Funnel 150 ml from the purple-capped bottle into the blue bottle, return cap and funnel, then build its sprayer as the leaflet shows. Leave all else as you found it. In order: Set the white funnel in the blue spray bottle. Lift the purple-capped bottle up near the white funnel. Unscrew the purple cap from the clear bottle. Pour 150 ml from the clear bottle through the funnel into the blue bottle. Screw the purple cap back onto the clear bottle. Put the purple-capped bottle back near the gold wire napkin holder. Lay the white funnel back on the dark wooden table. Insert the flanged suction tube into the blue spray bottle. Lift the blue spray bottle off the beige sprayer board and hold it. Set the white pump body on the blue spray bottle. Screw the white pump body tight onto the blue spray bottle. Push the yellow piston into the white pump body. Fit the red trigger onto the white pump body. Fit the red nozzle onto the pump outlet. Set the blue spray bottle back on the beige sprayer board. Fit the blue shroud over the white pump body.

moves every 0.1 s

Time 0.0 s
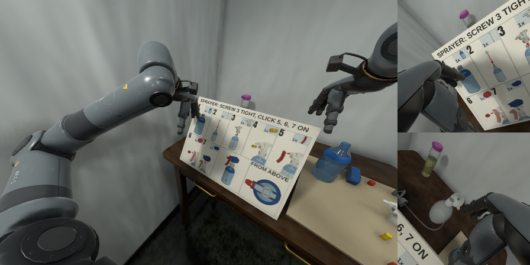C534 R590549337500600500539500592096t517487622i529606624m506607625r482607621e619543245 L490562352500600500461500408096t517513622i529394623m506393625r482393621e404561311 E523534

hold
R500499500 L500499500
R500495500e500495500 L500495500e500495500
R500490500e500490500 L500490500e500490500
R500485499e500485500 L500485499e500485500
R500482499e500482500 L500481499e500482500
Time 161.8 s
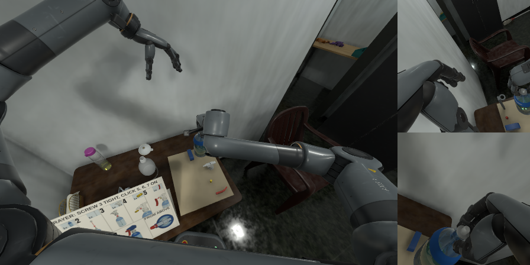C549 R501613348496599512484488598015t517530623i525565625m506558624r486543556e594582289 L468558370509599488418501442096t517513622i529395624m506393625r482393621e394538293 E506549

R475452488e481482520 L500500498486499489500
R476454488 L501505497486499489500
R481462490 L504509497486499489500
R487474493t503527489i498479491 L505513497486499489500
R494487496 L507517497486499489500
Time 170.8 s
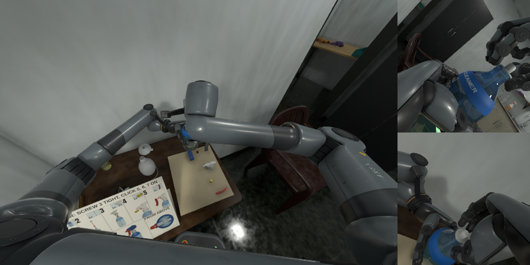C549 R492591343497599511485488598035t517521623i526572625m506572624r487540565e583573298 L493615341558503419419499442062t518500624i526421625m506422625r484419621e407596288 E506549

R500472499e496484506
R500471499
R500480500
R500492500
Lt501474501r500506500
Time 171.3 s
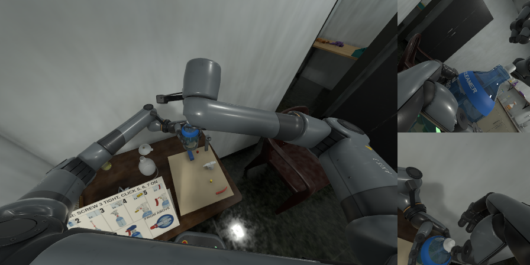C549 R491581343496599511484488598035t517521623i526572625m506572624r487540566e582568300 L493615341558503419419499442062t518500624i526421625m506422625r484419621e407596288 E506549

hold
R500500499
Rt500498501i500503501m500501501
Rt500489502i501513502m500508502r500499510
Rt500477501i502525501m500520502r500505532 Lt500475501r500506499
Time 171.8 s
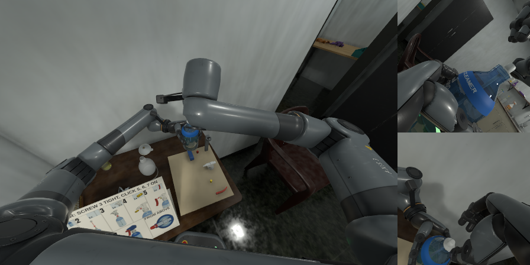C549 R491581343497599511485488598047t517515625i527580627m506576626r487539572e582568300 L493615341558503419419499442062t517501624i526421625m506422625r484419621e407596288 E506549

Rt500472498i503527498m500528500r498537552
Rt500476497m500522500r495563544
Ri501511497m500517498r495562523
Rr497532503
Rr499513498
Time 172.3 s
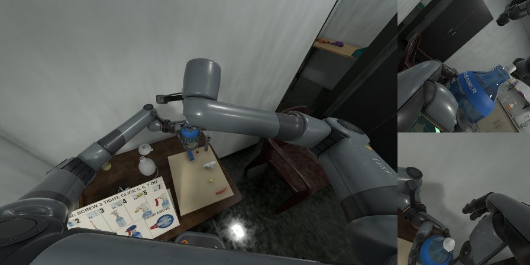C549 R491581343497599511484488598096t517488622i529606623m506606625r482602622e582568300 L493615341558503419419499442062t517501624i526422624m506422625r484419621e407596288 E506549

Rr500505499
hold
hold
hold
R510502506501501501500t500512502i499490502m500495500r501494500
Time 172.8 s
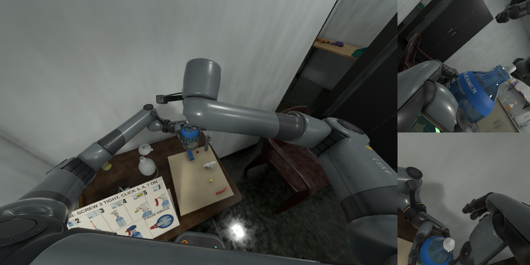C549 R492581343496599512485488598096t517487622i529606623m506607625r482607621e582568300 L493615341558503419419499442062t517501624i526422624m506422625r484419621e407596288 E506549

R522504512502502502500t500517502i498485502m500489500r501489500
R536508517501502504500t500517501i499485501m500489500r501489500
R545513517501500504500t500512500i499490500m500489500r501489500
R541528512500498502500t500511500i499491500m500489500r501489500
R530542505498496500500t500507500i499490500m500488500r501489500e528514473 Lt501476502
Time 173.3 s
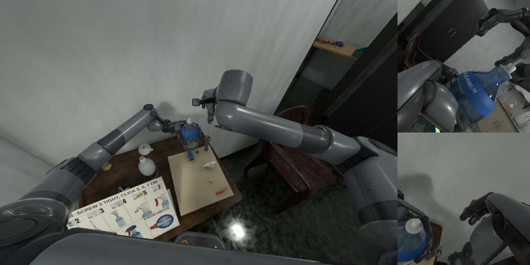C549 R510591351492599512485486598061t517510624i527586625m506590625r484589621e597573290 L493615341558503419419499442062t517501624i526422624m506422625r484419621e407596288 E506549

R518551500497495499500t500508500i499490500m500488500r501489500
R511553498497495498500t500504500i500501500m500500499r500494500
R508555497497496498500t501514498i500497499m500499499r500495500
R507555497498496498500t500501500m500496500r500497500
R506556497498496498500t500506499i499492499m500495500r500497500e502516488
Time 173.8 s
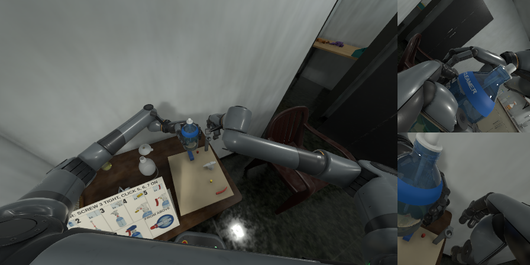C549 R516620350495600507476492597043t517520623i526578624m506582624r484580621e604583279 L493615341558503419419499442064t517503624i526422624m506422625r484419621e407596288 E506549

R505556497498496498500t499495500i500499500m500499500e500515490
R504555498498497498500t500497500m500499500e498517490
R503555498498497499500m500498500e495518490
R502555497498496499500e494518491
R503555497499497499500t500499500e492518492
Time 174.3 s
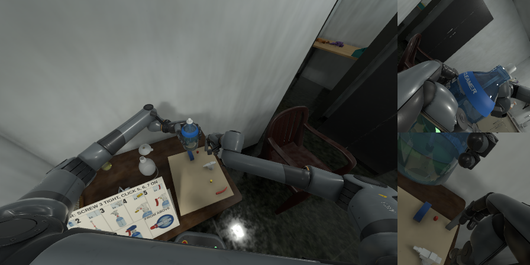C549 R518651349498600502469497595045t517517623i526578624m506579624r485579621e602592274 L493615341558503419419499442064t517503624i526422624m506422625r484419621e407596288 E506549

R503555498499497499500
R503554498499498498500
R501544498499498499500
R500531498
R501515499500500500500
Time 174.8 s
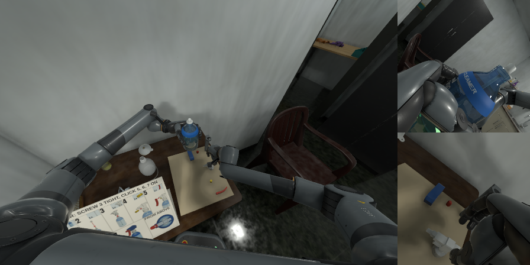C549 R519674348500600500466500594045t517516623i526578624m506578624r485579621e597601271 L493615341558503419419499442064t517503624i526422624m506422625r484419621e407596288 E506549

R501505499
hold
hold
hold
hold
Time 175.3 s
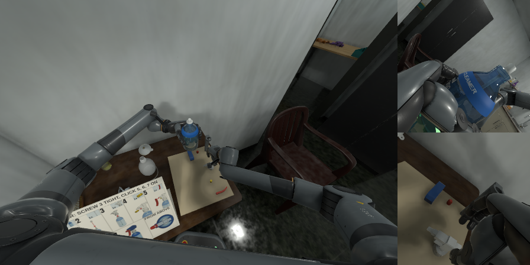C549 R519674348500600500466500594045t517516623i526578624m506578624r485579621e596601271 L493615341558503419419499442064t517503624i526422624m506422625r484419621e407596288 E506549

R500499500
Lt502474502i498518497m500510498
R500499500
hold
hold
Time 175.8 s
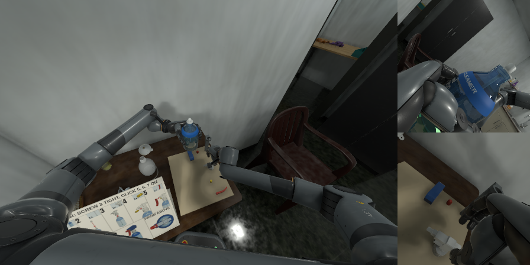C549 R519674348500600500466500594045t517516623i526578624m506578624r485579621e596601271 L493615341558503419419499442064t517503624i526422625m506422625r484419621e407596288 E506549

R500506501
R500513502
R501520502e493505502
R501523503
R500522502
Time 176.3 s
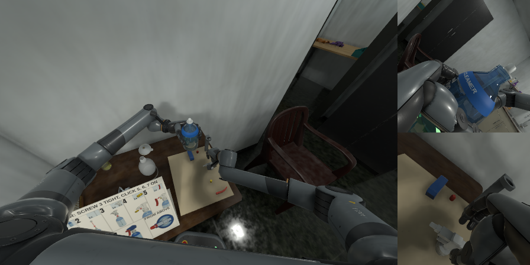C549 R519683349500600500466500594045t517516623i526578624m506578624r485579621e593603271 L493615341558503419419499442064t517503624i526422625m506422625r484419621e407596288 E506549

R500518500
R500512499
R501508499
R500505500
hold
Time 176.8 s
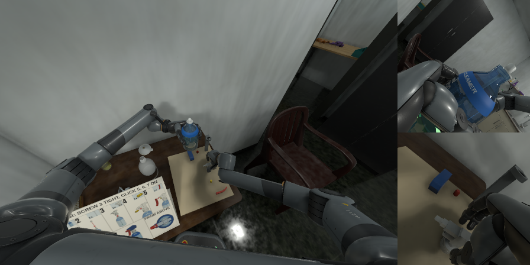C549 R520688349500600500466500594045t517516623i526578624m506578624r485579621e590606270 L493615341558503419419499442064t517503624i526422625m506422625r484419621e407596288 E506549

L500500500
hold
Rt500502500i500498500m500498500r500497500
Rt500504500i500496500m500495500r500495500
Ri500496500r500495500
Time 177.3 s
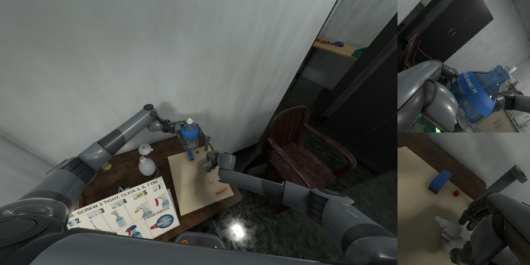C549 R520688349500600500466500594041t517518623i526576624m506575624r485575621e590606270 L493615341558503419419499442064t517503624i526422625m506422625r484419621e407596288 E506549

Rt500504500i500495500m500495500r500495500
Rt500503500i500496500m500495500r500494500
Rt500503500i500496500m500495500r501494500
Rt500503500i500496500m500495500r501494500
Rt500503500i500496500m500495500r501494500
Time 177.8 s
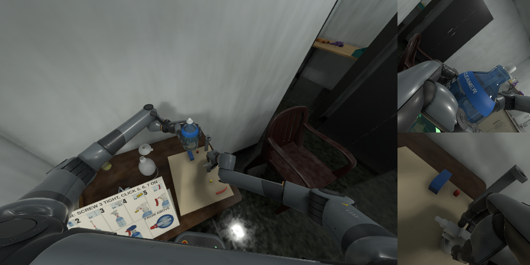C549 R520688349500600500466500594029t517523623i526569624m506568624r486567621e590606270 L493615341558503419419499442064t517503624i526422625m506422625r484419621e407596288 E506549

Rt500503500i500496500m500495500r501494500
Rt500503500i500496500m500495500r501494500
Rt500504500i500496500m500495500r501494500
Ri500496500m500495500r501494500
Rt500504500i500496500m500495500r501494500 Lm500509498r500505500
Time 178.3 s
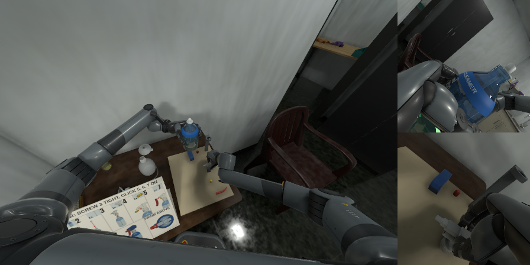C549 R520688349500600500466500594018t517527623i525564624m506561624r486558621e590606270 L493615341558503419419499442064t517503624i526422625m506422625r484419621e407596288 E506549

Rt500504500i500496500m500495500r501494499
Rt500501500i500496500m500495500r500495499
Rt500499500i500496500m500501500
Ri500495500r500498500
Ri500495500
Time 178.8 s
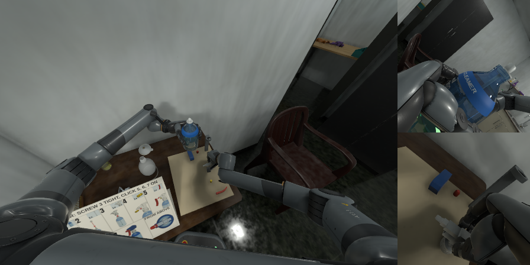C549 R520688349500600500466500594016t517526624i525558625m506560625r487552621e590606270 L493615341558503419419499442064t517502624i526422625m506422625r484419621e407596288 E506549

Rt500508499i500498499m500497499r500501500
Rt501521495i499493497m500493498r500501500
Rt503531489i499487494m500490496
Rt504531488i499484493m500490496r500498499
Rt504530488i499482492m500488495r500496499
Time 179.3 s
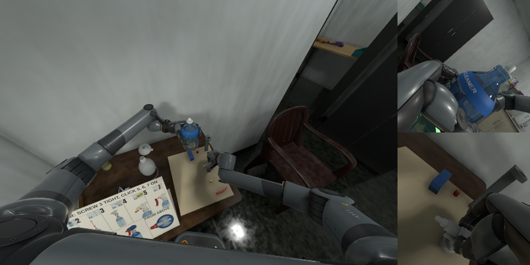C549 R520688349500600500466500594011t516530623i525559625m506558625r487553621e590606270 L493615341558503419419499442064t517502624i526422625m506422625r484419621e407596288 E506549

hold
hold
hold
R500495499
R500489499
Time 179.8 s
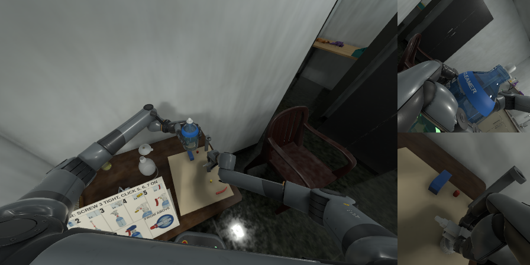C549 R520687349500600500466500594011t516530623i525558625m506558625r487552621e590606270 L493615341558503419419499442064t517502624i526422625m506422625r484419621e407596288 E506549

R501480499500499500500
R501472496500497500500
R502461489500492500500
R503453483500488500500e530469503
R503448480500486500500e531462504
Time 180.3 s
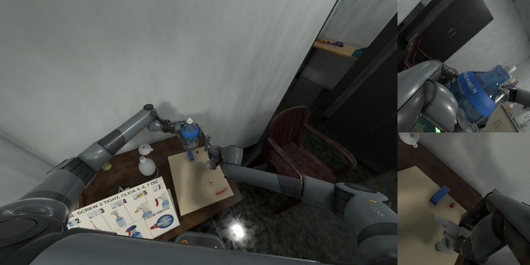C549 R520667344500600501454499589011t516530623i525558625m506558625r487552621e601597271 L493615341558502419419499442064t517502624i526422625m506422625r484419621e407596288 E506549

R502448480499485500500
R501447483499485500500
R500446485499485500500
R500445486499484500500
R499444487499484500500
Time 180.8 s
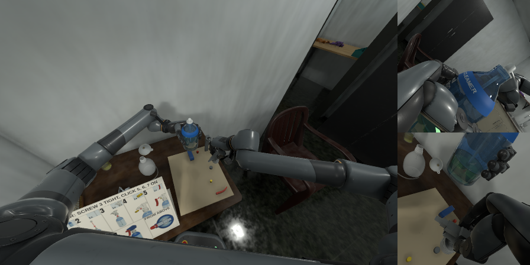C549 R521638335500600500431499572011t516530623i525558625m506558625r487552621e613576272 L493615341558502419419499442064t517502624i526422625m506422625r484419621e407596288 E506549

R499444489500483500500t505530488m500488494r500499500
R498444490500483500500e507454503
R497443492499483500500e504455503
R496443494499483500500e501460503 Le500500501
R495443496499482500500
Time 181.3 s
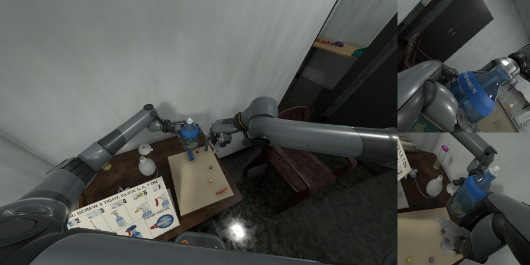C549 R519609331500600501412500548011t516530623i525558625m506558625r487552621e617553273 L493615341558502419419499442064t517502624i526422625m506422625r484419621e407596288 E506549

R494443498499482500500
R494444499499481500500
R493445500499481500500
R492447501500481500500
R491450502500480500500e485489518
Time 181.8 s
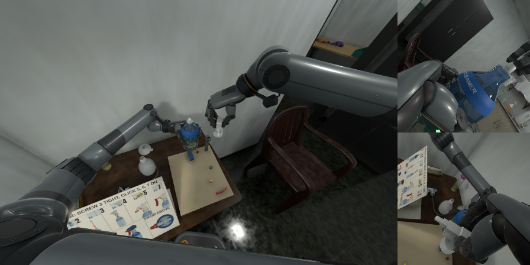C549 R516580330500600501401500515011t516530623i525558625m506558625r487552621e613542277 L493615341558503419419499442064t517502624i526422625m506422625r484419622e407596288 E506549

R490454504499480500500e481489521
R489458505499481500500t506529488e479491522
R489462506500481501500e476492523
R489466507500481501500
R489471507499481500500
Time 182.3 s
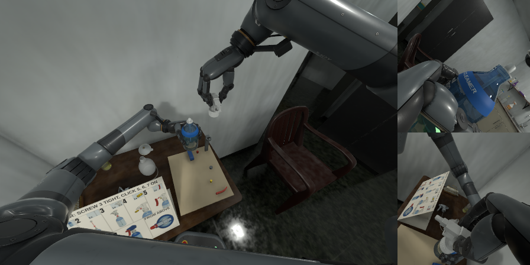C549 R510559333499600500402499479011t517530623i525558625m506558625r487551621e602538289 L493615341558503419419499442064t517502624i526422625m506422625r484419621e407596288 E506549

R489475507500481500500
R488481507500482500500
R487486507500482500500
R487491507500481499500
R487496508500481499500
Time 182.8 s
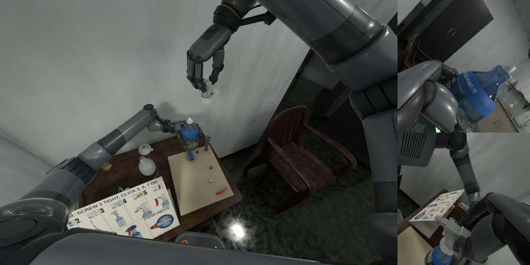C549 R504551337500600500416500446011t517530623i525559625m506558625r487551621e585535299 L493615341558503419419499442064t517502624i526422625m506422625r484419622e407596288 E506549

R487502507500481500500e469496512
R486508506500482500500
R486514506501482500500
R486520505501481500500
R487528504500481500500
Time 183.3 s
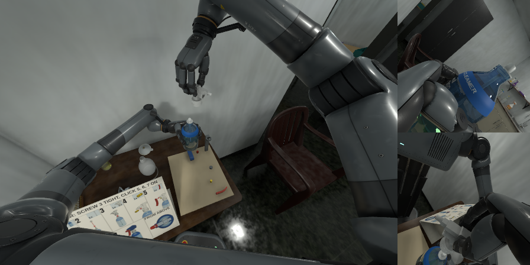C549 R496558341500600500440500420011t517530623i525559625m506558625r487551621e569537304 L493615341558503419419499442064t517502624i526422625m506422625r484419622e407596288 E506549

R487533503500482500500
R489531502500485500500
R492524501500490500500
R496513500501495500500
hold
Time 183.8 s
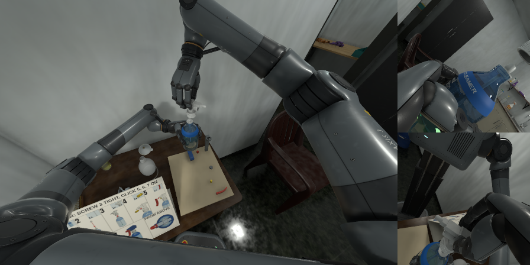C549 R492571342500600500457500410011t517530623i525559625m506558625r487551621e560543306 L493615341558502419419499442064t517502624i526422625m506422625r484419622e408596288 E506549

hold
R501499499500500500500
R500500500
R499502501
R498504501
